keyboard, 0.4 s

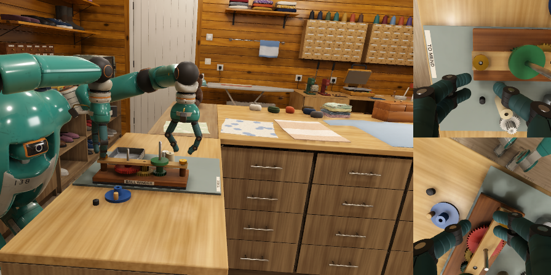R -293 306 838, 0 100 0, -46 0 89, 29, tips 0 -24 145, 12 22 146, -12 23 147. L -54 305 901, 0 100 0, -100 0 6, 29, tips 0 24 145, 12 -22 146, -12 -23 146. Base. Camera 1298, 2 28 96, 100 -6 0

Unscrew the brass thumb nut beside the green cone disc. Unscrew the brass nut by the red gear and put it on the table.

R> a6 r2 w31 e12 x1 L> r2 s23 e26
